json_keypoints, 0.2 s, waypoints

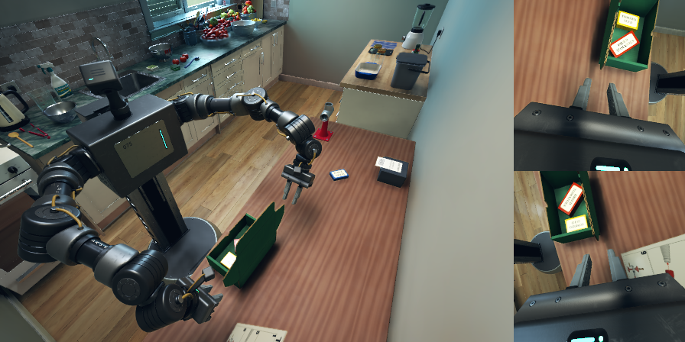R 691 -220 179, 0 52 -86, 100 1 0, 30. L 688 199 179, 0 -52 -86, -100 0 0, 30. Base. Camera 954 -326 883, -45 56 -69, 80 60 -4
{"right": {"points": [690.5, -282.0, 281.7, 665.3, -220.1, 178.9, 715.8, -219.8, 179.1]}, "left": {"points": [687.6, 261.0, 281.6, 662.8, 199.0, 178.8, 713.3, 199.0, 179.0]}, "base": [0.0, 0.0, 0.000]}

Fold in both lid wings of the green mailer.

{"right": {"points": [689.7, -278.0, 279.4, 666.5, -216.1, 176.7, 713.0, -215.8, 176.9]}, "left": {"points": [686.8, 257.0, 280.4, 664.1, 195.0, 177.5, 710.6, 195.0, 177.8]}, "base": [-0.2, 0.0, 0.000]}
